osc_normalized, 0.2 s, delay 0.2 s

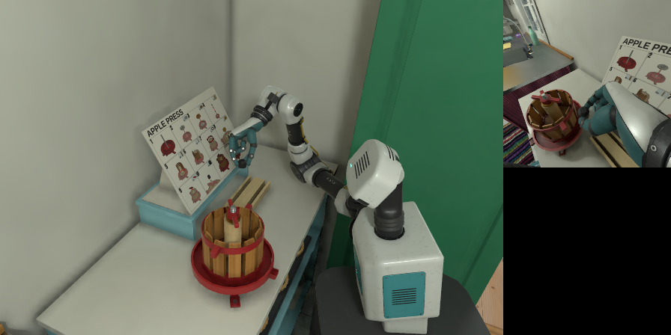R 448 -284 1127, -10 63 -77, 99 16 1, 8, tips 15 32 124, 16 65 125, 6 45 63, -10 41 57, -20 38 55. Base. Camera 397 670 1727, 2 -84 -55, -100 -5 3

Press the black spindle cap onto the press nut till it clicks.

[0.016, 0.011, -0.001, -0.005, 0.002, 0.000, 1.00, 0.000, 0.000, 0.000, 0.000, 0.000, 0.000, 0.000, 0.000, 0.000, 0.000, 0.000, 0.000, 0.000, 0.000, 0.000, 0.113, 0.250, -0.015]
